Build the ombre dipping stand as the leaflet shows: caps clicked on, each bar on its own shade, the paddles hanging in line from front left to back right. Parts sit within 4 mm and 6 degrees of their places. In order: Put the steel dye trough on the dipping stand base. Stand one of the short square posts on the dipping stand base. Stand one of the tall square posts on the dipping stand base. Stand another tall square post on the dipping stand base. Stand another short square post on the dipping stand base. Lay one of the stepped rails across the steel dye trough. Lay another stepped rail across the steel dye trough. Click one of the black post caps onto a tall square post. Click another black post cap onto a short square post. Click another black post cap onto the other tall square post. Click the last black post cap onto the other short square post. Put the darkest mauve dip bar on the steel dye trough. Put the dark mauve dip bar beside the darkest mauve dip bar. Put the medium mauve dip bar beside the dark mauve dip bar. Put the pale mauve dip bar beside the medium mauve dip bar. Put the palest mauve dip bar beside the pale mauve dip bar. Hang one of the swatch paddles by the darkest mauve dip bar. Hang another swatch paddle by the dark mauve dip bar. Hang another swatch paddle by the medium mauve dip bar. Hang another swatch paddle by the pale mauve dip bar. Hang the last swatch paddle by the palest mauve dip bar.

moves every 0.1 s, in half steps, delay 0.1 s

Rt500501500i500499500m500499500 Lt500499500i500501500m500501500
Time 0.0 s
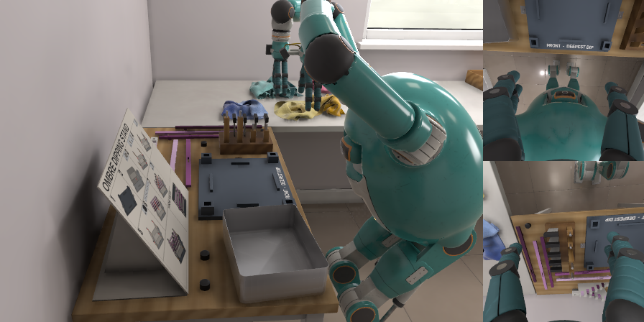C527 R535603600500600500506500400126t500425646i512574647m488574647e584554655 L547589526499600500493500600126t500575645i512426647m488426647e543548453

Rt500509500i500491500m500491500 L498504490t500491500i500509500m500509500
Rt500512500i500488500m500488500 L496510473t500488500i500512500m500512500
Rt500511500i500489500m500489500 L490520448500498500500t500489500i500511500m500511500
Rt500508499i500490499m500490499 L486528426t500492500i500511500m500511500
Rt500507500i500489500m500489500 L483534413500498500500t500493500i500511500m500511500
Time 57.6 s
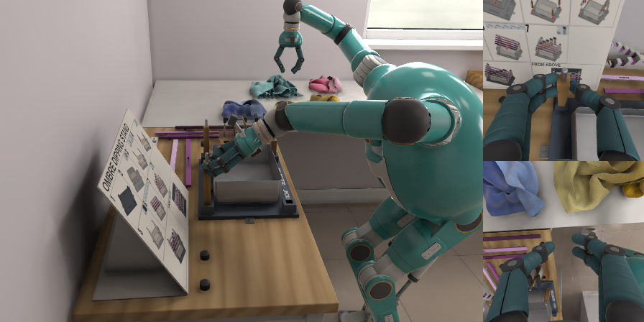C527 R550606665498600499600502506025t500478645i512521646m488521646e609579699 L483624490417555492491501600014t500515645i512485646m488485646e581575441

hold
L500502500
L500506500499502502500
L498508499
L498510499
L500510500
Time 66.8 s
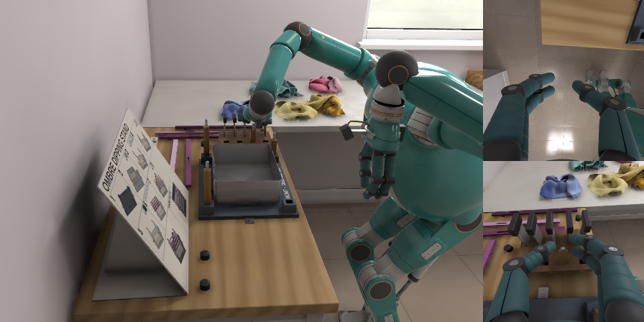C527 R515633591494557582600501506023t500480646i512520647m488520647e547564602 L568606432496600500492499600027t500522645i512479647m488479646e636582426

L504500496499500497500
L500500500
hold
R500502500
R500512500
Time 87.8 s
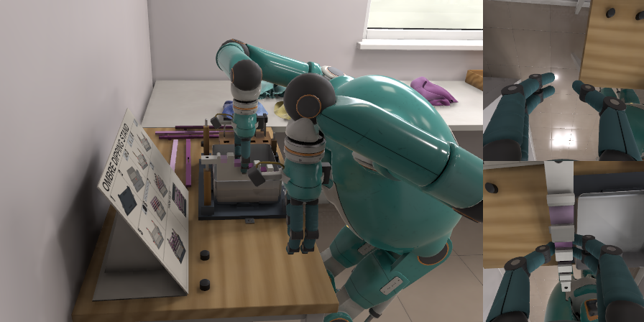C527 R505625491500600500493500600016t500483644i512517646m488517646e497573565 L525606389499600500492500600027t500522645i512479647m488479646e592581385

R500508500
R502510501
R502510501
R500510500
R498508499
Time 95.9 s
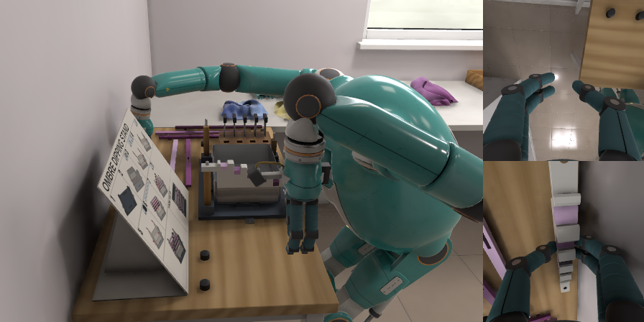C527 R420648548478597497403478495017t500483645i512517646m488517646e493596594 L525606389499600500492500600027t500522645i512479647m488479646e592581385

R542410510499524497500
R564418515498536495500
R578428519498544495500
R584434520498548495500e523458547
R588438520498550495500
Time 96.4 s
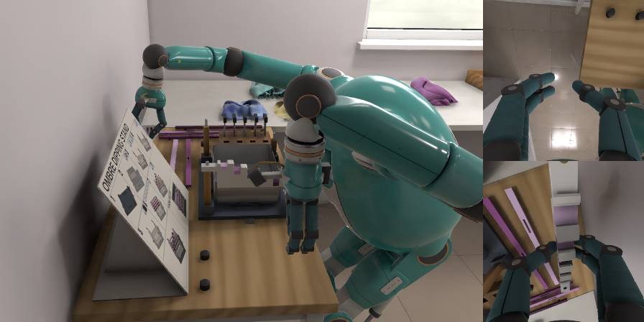C527 R433625551481598501404481521017t500483645i512517646m488517646e496585602 L525606389499600500492500600027t500522645i512479647m488479646e592581385

R590440521500552496500
R592446522500554496500e530452538
R595454521500556496500e537440537
R599464521502558496500e540444536
R603474523504560497500e538458535
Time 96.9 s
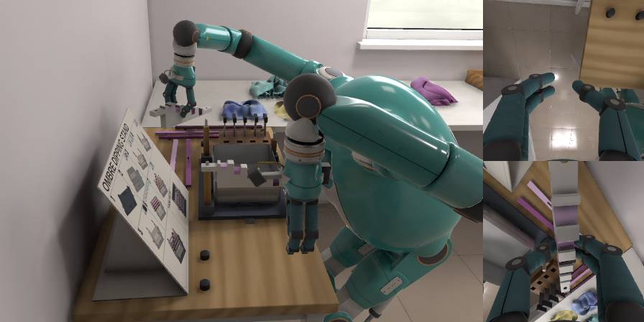C527 R459611557487599508425485564017t500483645i512517646m488517646e504572614 L525606389499600500492500600027t500522645i512479647m488479646e592581385

R605484524503560499500e543458535
R605492524504562500500e541464534
R605500524504562500500e536476531
R599514521504558500500e530486529
R575546515504544500500
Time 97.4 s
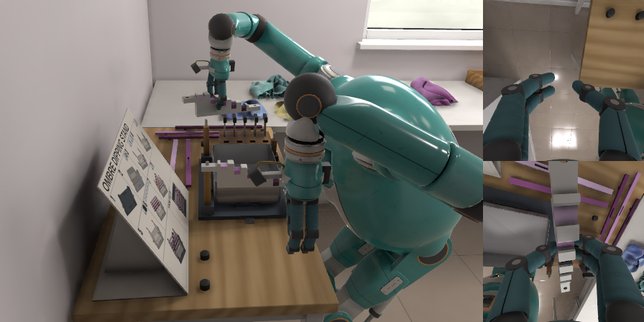C527 R488607563493599516471483594017t500483645i512517646m488517646e515562624 L525606389499600500492500600027t500522645i512479647m488479646e592581385

R546570510504528500500
R522566505
R506544501
R501522498498500499500
hold
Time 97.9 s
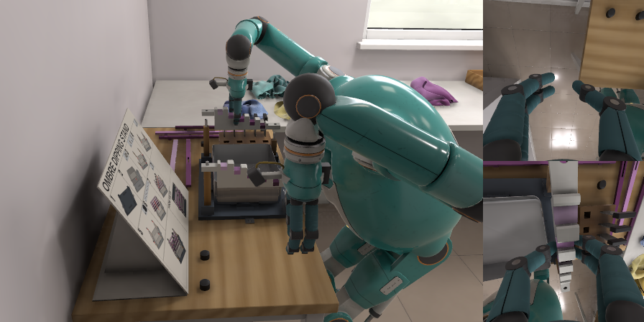C527 R499621566497598520494480598017t500483645i512517646m488517646e516565627 L525606389499600500492500600027t500522645i512479647m488479646e592581385

hold
hold
R499500502497500501500
R498504504496500500500
R498508504494500499500
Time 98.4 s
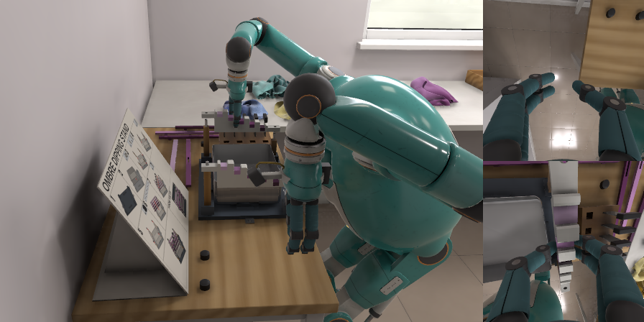C527 R499623566497598518494482598017t500483645i512517646m488517646e517566628 L525606389499600500492500600027t500522645i512479647m488479646e592581385

R497510501494500499500
R498510499497500501500
R500510500
R500510500
R500510500
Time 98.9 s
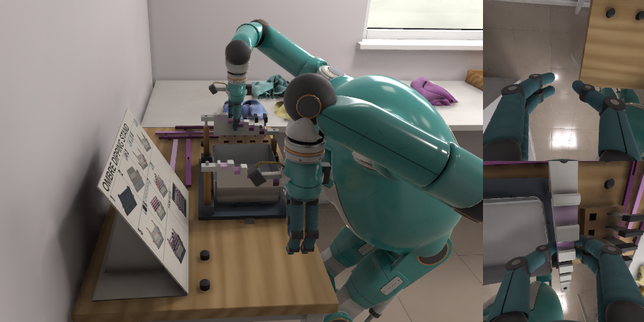C527 R499626566497599515494485599017t500483645i512517646m488517646e518567630 L525606389499600500492500600027t500522645i512479647m488479646e592581385

R500510500
R500510500
R500510500
R500510500
R500510500e502498501
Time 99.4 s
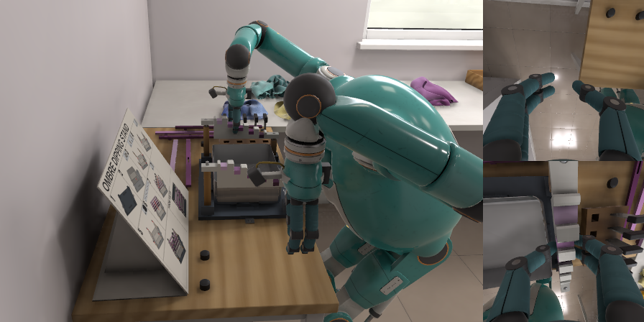C527 R499629566497599515494485599017t500483645i512517646m488517646e517569630 L525606389499600500492500600027t500522645i512479647m488479646e592581385

R500510500
R501506498
hold
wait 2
R501502503t500510496i500493498m500493498
Rt500499500i500499500m500499500
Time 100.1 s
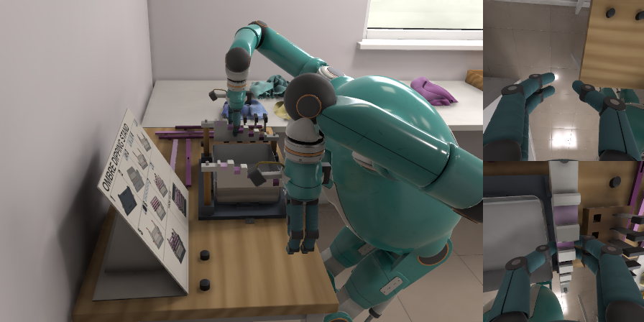C527 R499630566497599515494485599016t500483645i512517646m488517646e517569630 L525606389499600500492500600027t500522645i512479647m488479646e592581385

R500502500t500498500i500501500m500501500
Rt500498500i500503500m500503500
Rt500497500i500504500m500504500
Rt500497500i500504500m500504500
Rt500496500i500502500m500502500
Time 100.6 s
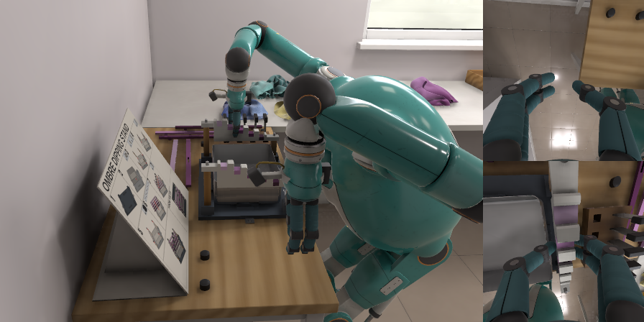C527 R499631566497599515494485599023t500480646i512520646m488520646e517569630 L525606389499600500492500600027t500522645i512479647m488479646e592581385

Ri500502500m500501500
Rm500501500
hold
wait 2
R500484500
R500464500
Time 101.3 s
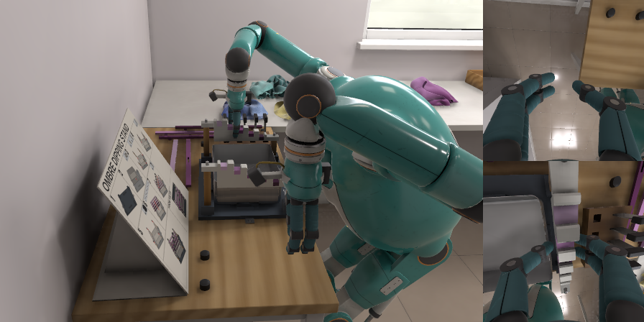C527 R499631566497599515494485599029t500476646i512523646m488523646e517569630 L525606389499600500492500600027t500522645i512479647m488479646e592581385

R500440500
R499424506
R495432527496500498500
R488454550494500499500e543496540
R476494569491500500500e552514553
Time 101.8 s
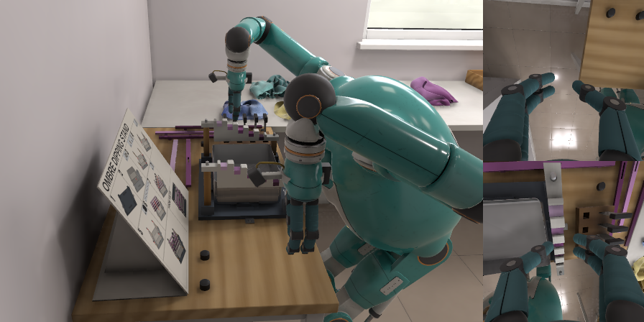C527 R498615568498599513494487599029t500476646i512523646m488523646e521565632 L525606389499600500492500600027t500522645i512479647m488479646e592581385

R465528579492500498500t500501500
R455542580492500498500i500499500m500499500
R447542574491500500500
R444550566491500500500
R445560555494500499500
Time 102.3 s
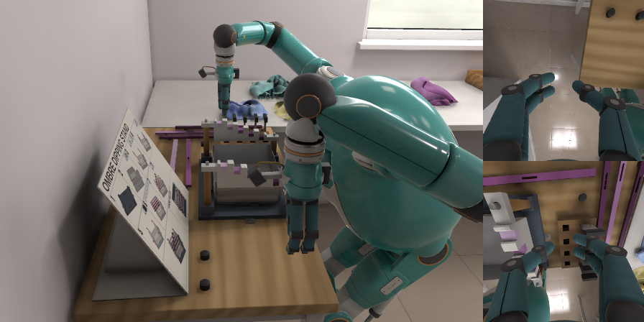C527 R488620589498600505494495600028t500477646i512522646m488522646e533572645 L525606389499600500492500600027t500522645i512479647m488479646e592581385

R450572546496500500500
R454578537496500500500
R460576531497500501500
R465572525497500501500e488510496
R477556515e492508498
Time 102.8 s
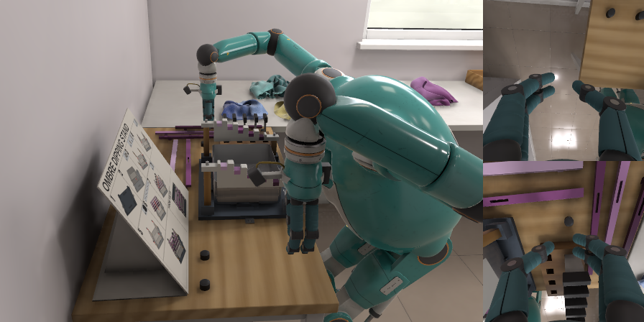C527 R474640601499600500494500600028t500477646i512522646m488522646e533578647 L525606389499600500492500600027t500522645i512479647m488479646e592581385

R488536510499500502500
R496518504499500502500
hold
hold
hold
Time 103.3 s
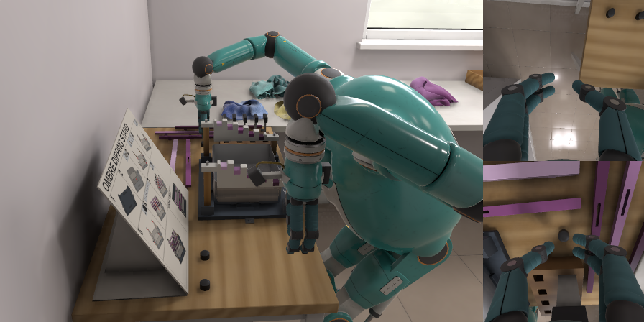C527 R470649604498600499494501600028t500477646i512522646m488522646e532580647 L525606389499600500492500600027t500522645i512479647m488479646e592581385

R499518497
R499534497
R499540497
R498536499
R500522500
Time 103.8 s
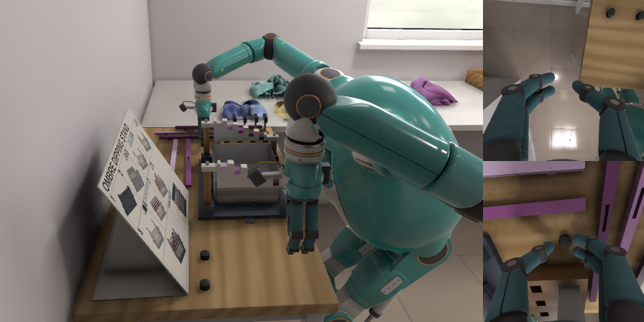C527 R470656603499600499494501600028t500477646i512522646m488522646e530582646 L525606389499600500492500600027t500522645i512479647m488479646e592581385

hold
hold
Rt500504500i500496500m500496500
Rt500505500
R500500500t500505500i500495500m500496500
Rt500505500i500495500m500496500
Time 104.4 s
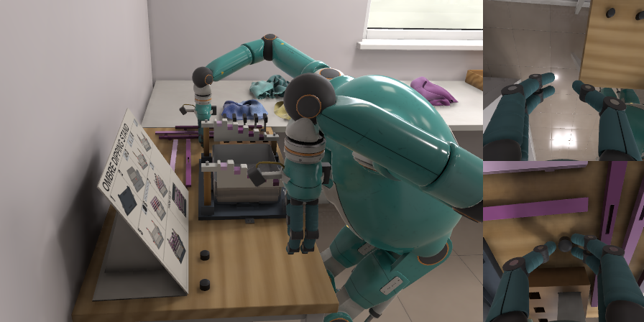C527 R470657603498600499494501600021t500481646i512519646m488519646e530582646 L525606389499600500492500600027t500522645i512479647m488479646e592581385

Rt500505500i500495500m500496500
Rt500505500i500495500m500496500
Rt500500499i500501500m500495500
Rt500508497i500494498m500495498
Rt500522489i500484493m500485493
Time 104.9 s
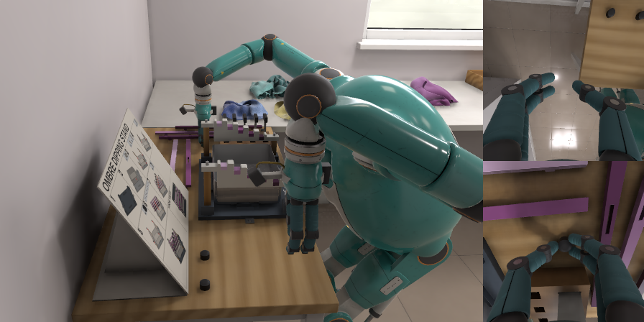C527 R470657603498600499494501600015t500483646i512516647m488515647e530582646 L525606389499600500492500600027t500522645i512479647m488479646e592581385

Rt500527486i500479491m500481491
hold
Ri500480491m500480491
hold
hold
R500484496
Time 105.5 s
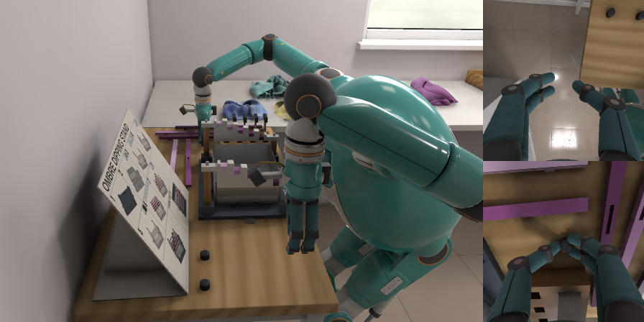C527 R470657603498600499494501600010t500487644i512514646m488514646e530582646 L525606389499600500492500600027t500522645i512479647m488479646e592581385

R502464487
R504442470502500501500
R506426456
R507418445t500525486i500479490m500479490e485472481
R507416441e480466474
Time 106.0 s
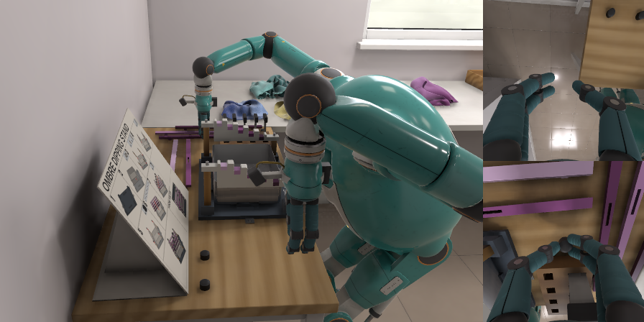C527 R471646597498600499494501600010t500487644i512514646m488514646e529580645 L525606389499600500492500600027t500522645i512479647m488479646e592581385

R509416437502500501500e475468469
R509416437e471474468
R508418435t500526486m500478490e470472462
R507424432501500498500i500478490
R510440427503500499500t500527485m500477489
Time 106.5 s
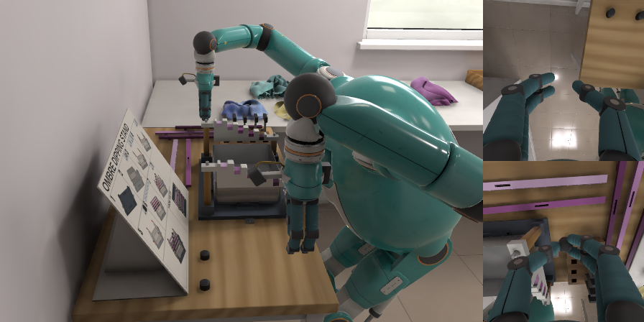C527 R474622580498600500494500600010t500487644i512514646m488514646e523571637 L525606389499600500492500600027t500522645i512479647m488479646e592581385

R510462427
R507492445
R505514469
R502514487
R500506496500498500500
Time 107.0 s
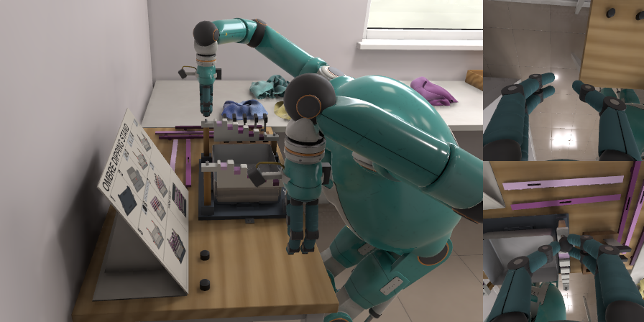C527 R476615564498600501494499600010t500487644i512514646m488514646e515567627 L525606389499600500492500600027t500522645i512479647m488479646e592581385

hold
R500500500
R499500502
R496506503
R495514502501502498500
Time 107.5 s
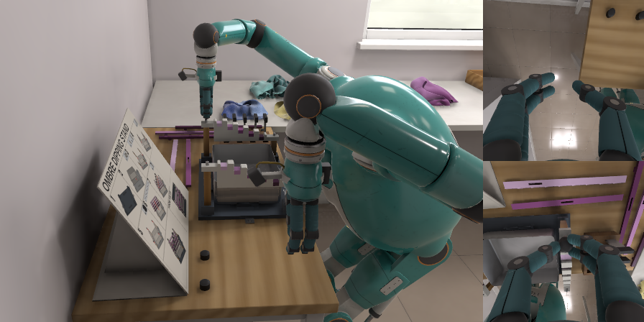C527 R476616564498600501493498600010t500487644i512514646m488514646e515567627 L525606389499600500492500600027t500522645i512479647m488479646e592581385

R497516501
R500514500500500500500
R500508500
hold
hold
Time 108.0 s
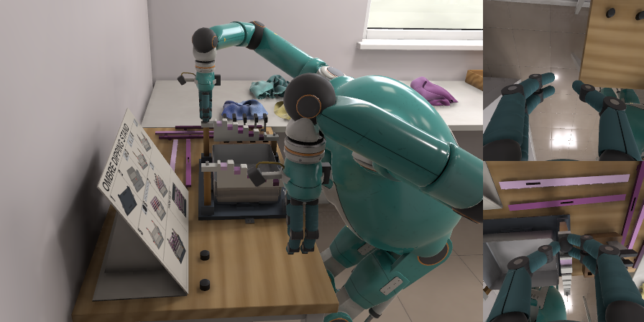C527 R475619564499600502494498600010t500487644i512514646m488514646e514569627 L525606389499600500492500600027t500522645i512479647m488479646e592581385

R500512500
R500522500
R502528501i500476489m500475488
R499534502t500532480i500474487m500474487
R498534504t500533479i500473487
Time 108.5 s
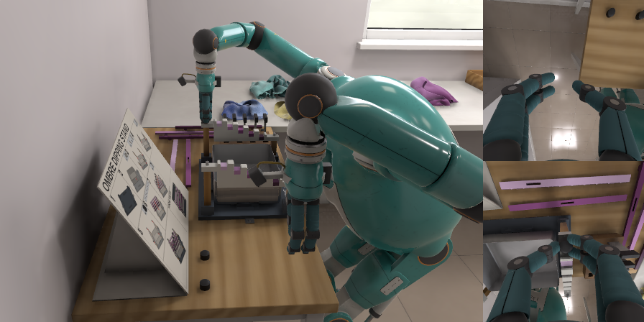C527 R476620563498600501494498600009t500487644i512514646m488514646e514569627 L525606389499600500492500600027t500522645i512479647m488479646e592581385

hold
Rm500473487
R498528504e498502499
R498520504
R498510504
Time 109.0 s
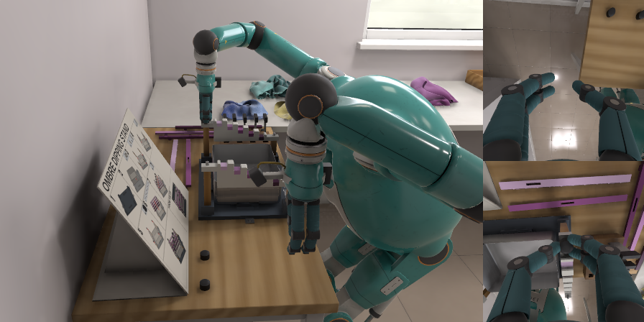C527 R476620563498600502494498600009t500488643i512514646m488515645e514569627 L525606389499600500492500600027t500522645i512479647m488479646e592581385

R499502502
R499496502
R500494500
hold
hold
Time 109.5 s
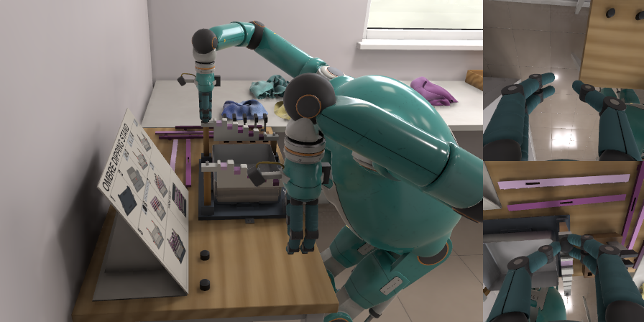C527 R475619564499600502494498600009t500488644i512514646m488515646e514568627 L525606389499600500492500600027t500522645i512479647m488479646e592581385

hold
R500502500
R500506500t500525486i500479490m500479490
Rt500509496i500492497m500492497
Rt500499500i500501500m500501500
Rt500498500i500502500m500502500
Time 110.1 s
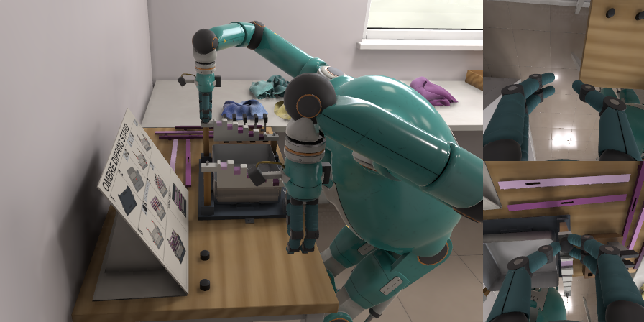C527 R475620564498600502494498600010t500487644i512515646m488515646e514568627 L525606389499600500492500600027t500522645i512479647m488479646e592581385

Rt500498500i500503500m500503500
Rt500497500i500504500m500504500
Rt500494500i500505500m500505500
R500502500t500494501
hold
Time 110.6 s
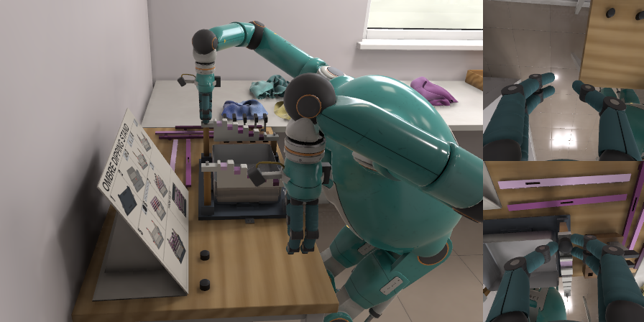C527 R475620564499600502494498600020t500482644i512519646m488520646e514569627 L525606389499600500492500600027t500522645i512479647m488479646e592581385

hold
R500496500
R500480500t500499500
R500462500
R500454500
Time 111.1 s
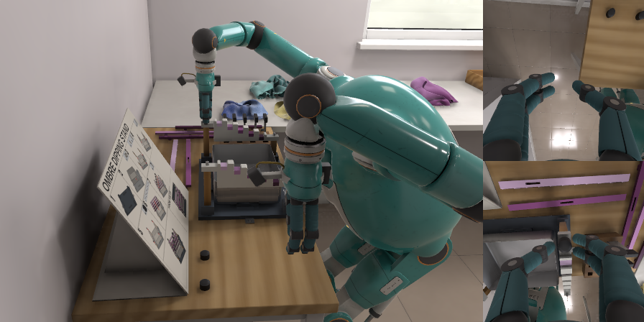C527 R475618564499600502494498600026t500478645i512522646m488522646e514568627 L525606389499600500492500600027t500522645i512479647m488479646e592581385

R500458500
R500476500
hold
hold
R500500500
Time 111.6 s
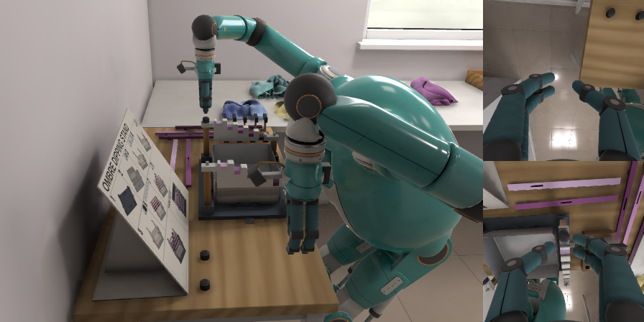C527 R476610564499600502493498600027t500478645i512522646m488522646e515566625 L525606389499600500492500600027t500522645i512479647m488479646e592581385

B499500500
B491497500
B476493500
B463489500
B457487500
B459487500
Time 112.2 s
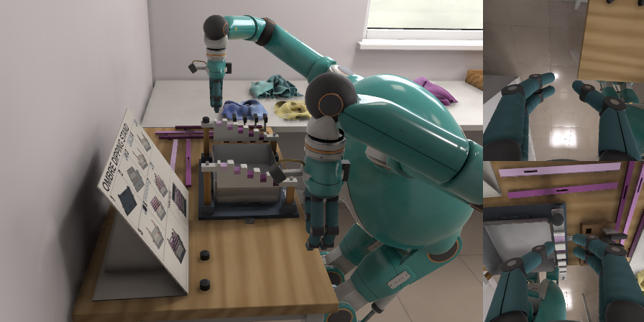C527 R487610568499600502493498600027t500478645i512522646m488522646e523566629 L536606393499600500492500600027t500522645i512479647m488479646e601581388

B470491500
B487496500
hold
hold
hold
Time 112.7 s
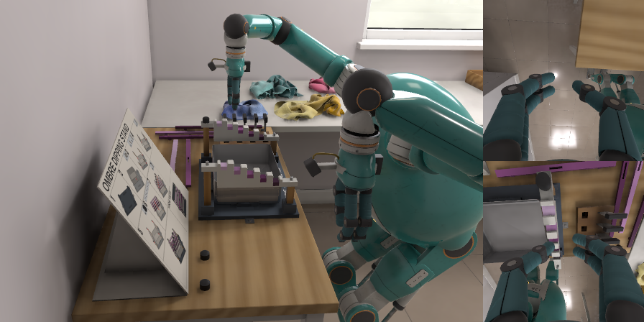C527 R497610572499600502493498600027t500478645i512522646m488522646e536566634 L546606397499600500492500600027t500522645i512479647m488479646e614581393

hold
hold
hold
hold
hold
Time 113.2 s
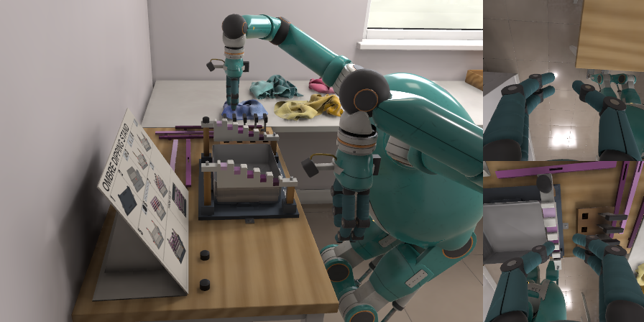C527 R497610572499600502493498600027t500478645i512522646m488522646e536566633 L546606397499600500492500600027t500522645i512479647m488479646e613581393

hold
R508504515
R515508532
R526514556
R534518575498500499500
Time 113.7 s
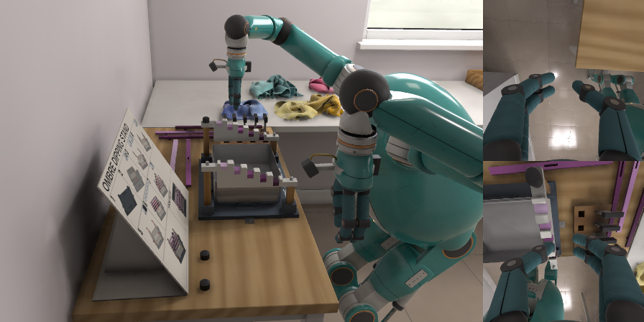C527 R499611577499600502493498600027t500478645i512522646m488522646e538566637 L546606397499600500492500600027t500522645i512479647m488479646e613581393

R539522587
R542522590
R542524590500500500500
R542524590498500499500t500499500
R543528589
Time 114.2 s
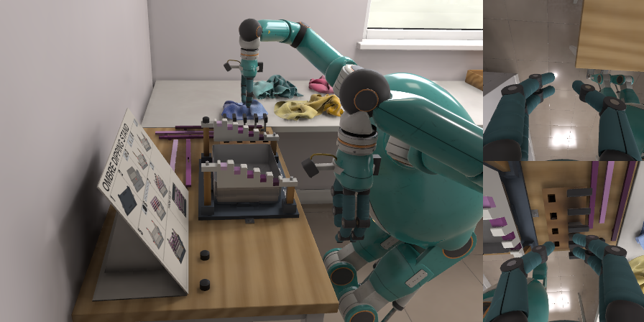C527 R510618601498600500493500600027t500478645i512522646m488522646e557572654 L546606397499600500492500600027t500522645i512479647m488479646e613581393

R541534588
R538542584500500500500
R536550579
R534562571e577516516
R530572565500500500500e566518511
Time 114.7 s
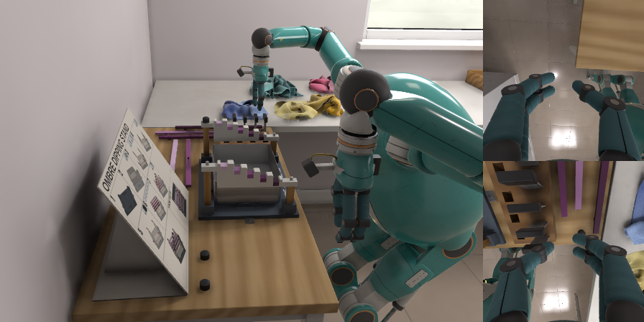C527 R521630624498600500494500600028t500477645i512522646m488522646e582577665 L546606397499600500492500600027t500522645i512479647m488479646e613581393

R525576553
R520572544
R513556527500500500500
R505538512
R501520503
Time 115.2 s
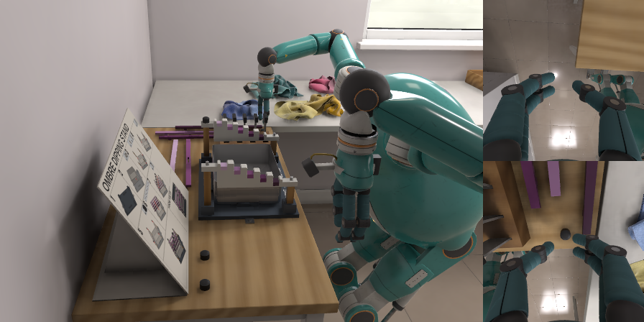C527 R526648636498600499494500600028t500477645i512522646m488522646e595580666 L546606397499600500492500600027t500522645i512479647m488479646e613581393

hold
hold
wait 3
R497498501
hold
hold
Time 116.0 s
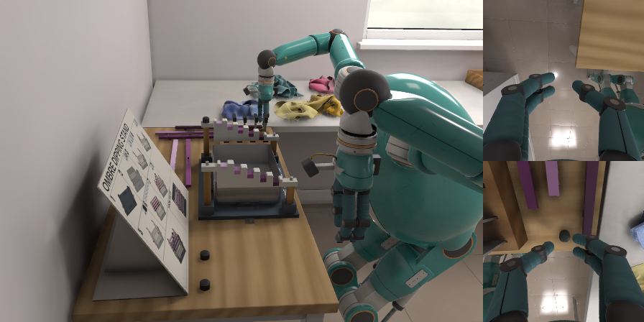C527 R526649636498600500494500600028t500477645i512522646m488522646e594580666 L546606397499600500492500600027t500522645i512479647m488479646e613581393

hold
R500518500
R500536500498500499500
R500540500
R500536500
R500522500
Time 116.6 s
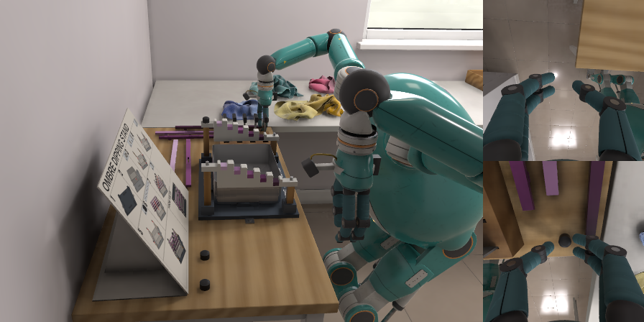C527 R525655636498600499494501600028t500477645i512522646m488522646e593579666 L546606397499600500492500600027t500522645i512479647m488479646e613581393

hold
hold
Rt500503500i500497500m500497500
Rt500504500i500496500m500496500
Rt500504500
Rt500504500i500496500m500496500
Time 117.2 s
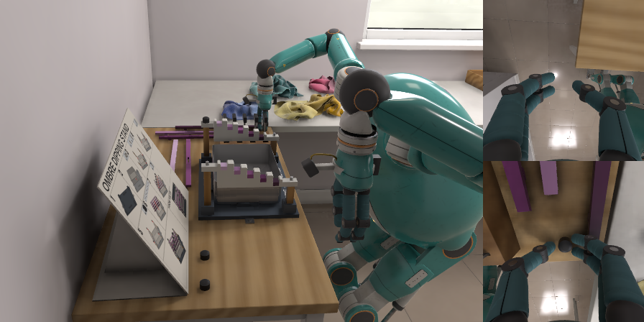C527 R525658636498600499494501600022t500480645i512519646m488519646e592579666 L546606397499600500492500600027t500522645i512479647m488479646e613581393

Rt500504500i500496500m500496500
Rt500504500i500496500
Rt500504500i500496500m500496500
Rt500499500i500496500m500501500
Rt500512495i500491497m500491497
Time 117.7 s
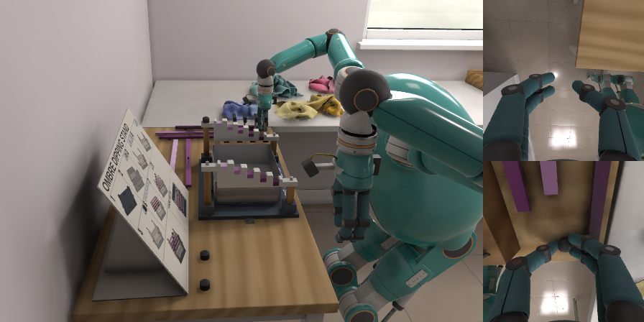C527 R525658636498600499494501600015t500484646i512515647m488516646e592579666 L546606397499600500492500600027t500522645i512479647m488479646e613581393

Rt500525486i500481491m500481491
Rt500530482i500478488m500477489
Ri500477488
Rt500528484i500476488m500477490
Rt500528484i500475487m500476489
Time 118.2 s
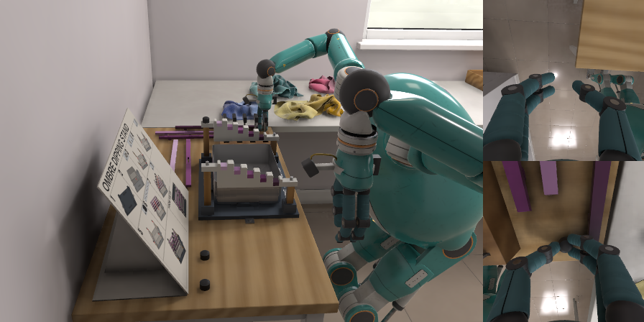C527 R525658636498600499494501600010t500487643i512514646m488514645e592579666 L546606397499600500492500600027t500522645i512479647m488479646e613581393

Rt500529484i500474487
R500496500t500529483m500475488
R500482500t500530482i500473486
R500462496m500474487e510508503
R501434485
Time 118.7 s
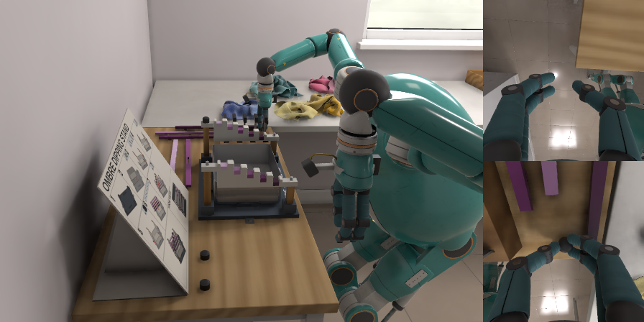C527 R525655636498600499494501600009t500487643i512514646m488514646e593579666 L546606397499600500492500600027t500522645i512479647m488479646e613581393

R500414473
R502408461
R502408447
R505416433
R506430422503500499500
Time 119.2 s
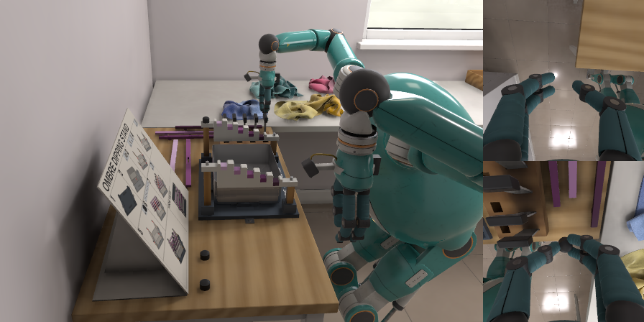C527 R526631625498600499494501600009t500487643i512514646m488514645e591579666 L546606397499600500492500600027t500522645i512479647m488479646e613581393

R506450409
R505470397i500472485
R507488394
R508500392500500500500
R506508391e404474451
